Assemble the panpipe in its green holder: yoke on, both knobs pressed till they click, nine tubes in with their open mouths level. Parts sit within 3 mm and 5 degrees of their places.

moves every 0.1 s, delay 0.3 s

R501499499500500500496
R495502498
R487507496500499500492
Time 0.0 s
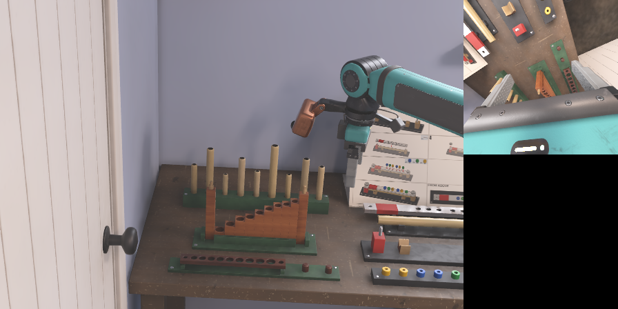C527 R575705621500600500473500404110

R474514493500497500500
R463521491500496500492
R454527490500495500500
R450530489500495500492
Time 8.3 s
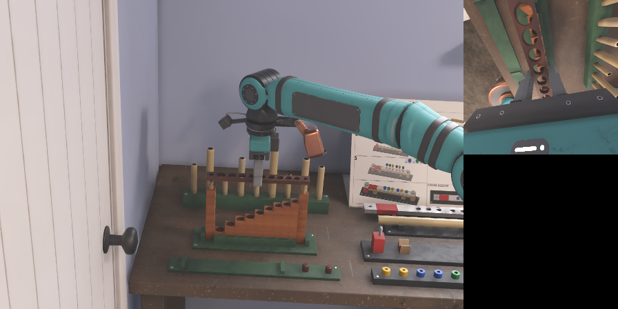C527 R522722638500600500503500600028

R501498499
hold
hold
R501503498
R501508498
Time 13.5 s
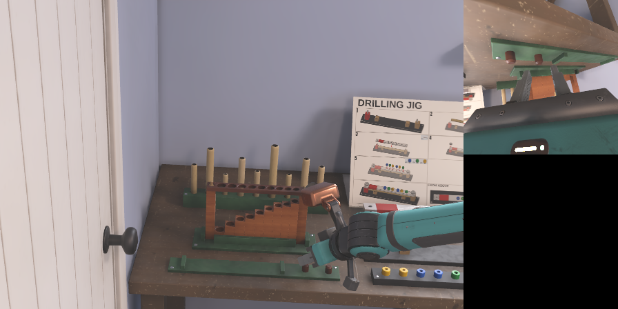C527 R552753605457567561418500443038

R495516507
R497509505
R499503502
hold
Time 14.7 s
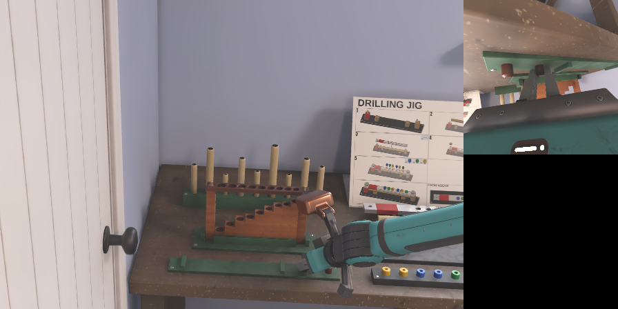C527 R550759608457566562418500443015

R501489499
R501477501
R502462505500499500500
R502452510500497500500
R503446517500496500500
R504444523500495500500
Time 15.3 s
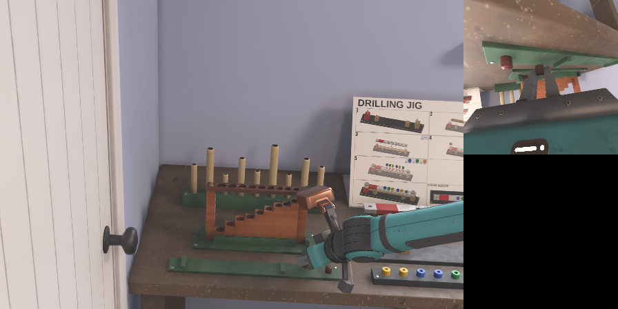C527 R550755609458566562418500443015

R505444527500495501500
R506444529500494501500
R504445531500494500500
R502450534500495500500
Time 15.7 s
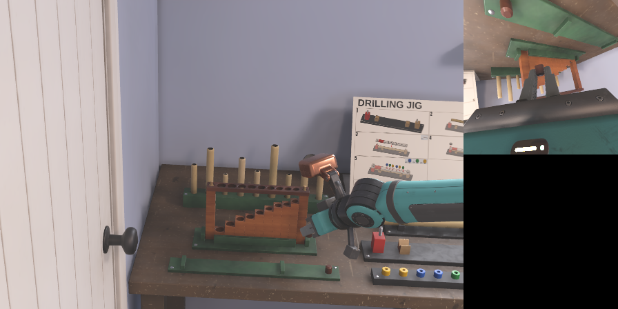C527 R551737615455567559421500439015

R496464540501497500500
R491480543501498500500
R490498535
R493507522
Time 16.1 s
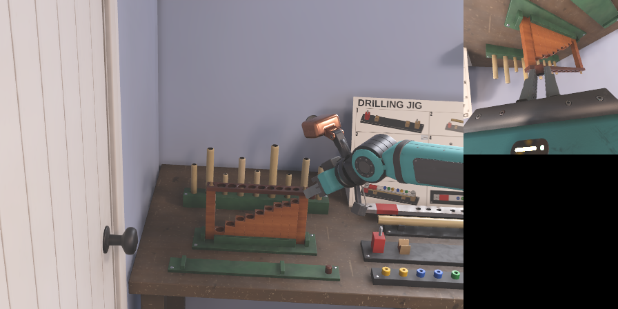C527 R552718626451567555425499434015

R498508509
hold
hold
hold
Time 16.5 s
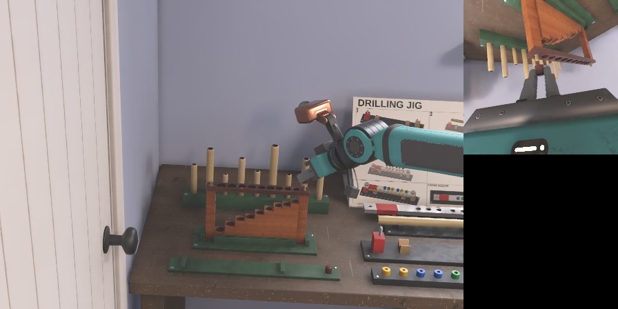C527 R549717638450567555426500433015

R501503499
R501508499
R501512499
R501511499
R501510499
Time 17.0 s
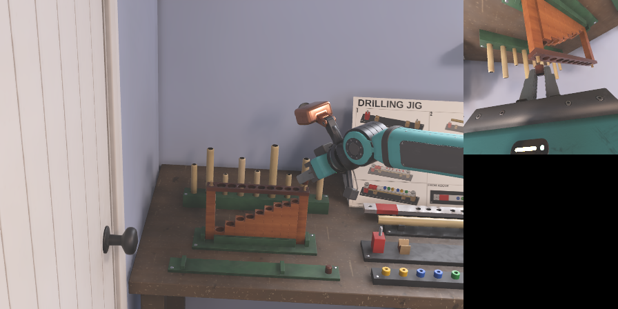C527 R549718638450567555426500433015

R501508499
hold
hold
R500503500
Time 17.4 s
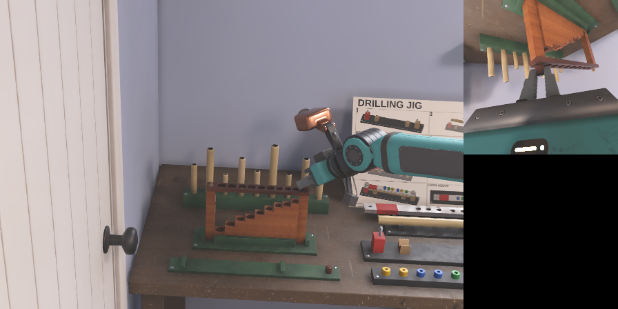C527 R549722638450566556426500433015

R500500500
R500499500
hold
R501499499
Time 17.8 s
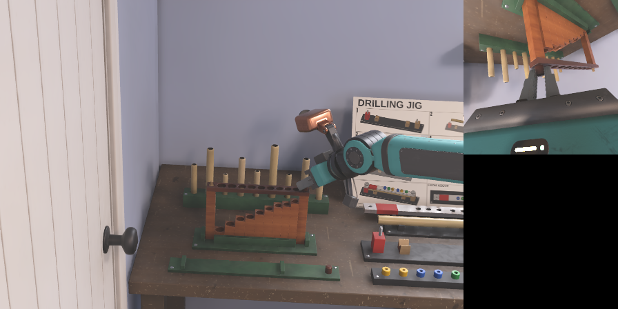C527 R549722638449566556426500433015

hold
hold
R501499499500500500515
hold
hold
